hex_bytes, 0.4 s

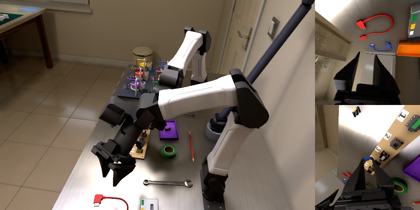R -45 620 716, -46 86 -19, 72 50 49, 24. L -101 572 423, -47 72 -50, 76 5 -65, 41. Camera 1511, 3 58 81, 100 -6 0

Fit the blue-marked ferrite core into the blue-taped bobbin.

6C084679375E9291EEB8D800800800800800800739
